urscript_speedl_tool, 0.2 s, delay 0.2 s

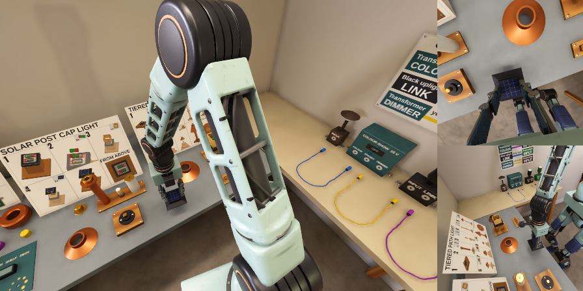R -176 642 379, -1 100 1, 91 1 41, 47. Base. Camera 744, 0 70 71, 100 0 0

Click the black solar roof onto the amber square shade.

speedl(in_tool([0.120, 0.158, -0.112, 0.01, 0.00, -0.08]), a=5)
rq_move(185)
set_base([0.000, 0.000, 0.00])
